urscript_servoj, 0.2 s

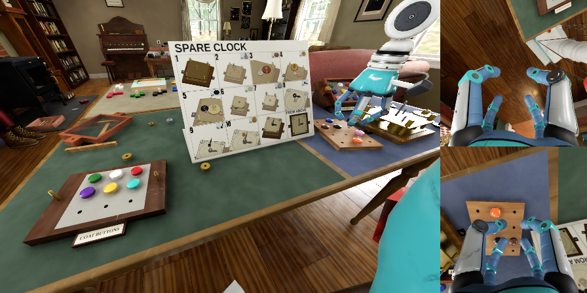R joints 24 119 -69 118 103 -41 -8, 222 -574 86, -1 1 -100, 98 22 0, 35, tips 0 -24 123, 24 0 123, 0 25 123, -24 0 123. L joints 83 85 -55 116 -69 102 -36, 375 333 335, 0 0 -100, 0 -100 0, 61, tips 0 37 123, 37 0 123, 0 -37 123, -37 0 123. Torso joints 445. Base. Head -37 37. Camera 146 -52 272, 64 -48 -60, -60 -80 0
servoj([0.4252, 2.0849, -1.2019, 2.0589, 1.7953, -0.7097, -0.1326]) # right
rq_move(184) # right
set_thumb([0.000, -0.024, 0.123]) # right
set_index([0.024, 0.000, 0.123]) # right
set_middle([0.000, 0.025, 0.123]) # right
set_ring([-0.024, 0.000, 0.123]) # right
servoj([1.4481, 1.4767, -0.9544, 2.0300, -1.2003, 1.7875, -0.6228]) # left
rq_move(131) # left
set_thumb([0.000, 0.037, 0.123]) # left
set_index([0.037, 0.000, 0.123]) # left
set_middle([0.000, -0.037, 0.123]) # left
set_ring([-0.037, 0.000, 0.123]) # left
set_torso([0.445])
set_base([0.000, 0.000, 0.0000])
set_head([-0.6442, 0.6459])

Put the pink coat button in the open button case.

servoj([0.4168, 2.0892, -1.2762, 1.9038, 1.9621, -0.6895, -0.3779]) # right
rq_move(185) # right
set_middle([0.000, 0.024, 0.123]) # right
rq_move(129) # left
set_index([0.038, 0.000, 0.123]) # left
set_middle([0.000, -0.038, 0.123]) # left
set_ring([-0.038, 0.000, 0.123]) # left
set_base([0.000, 0.000, 0.0005])
set_head([-0.6416, 0.6462])
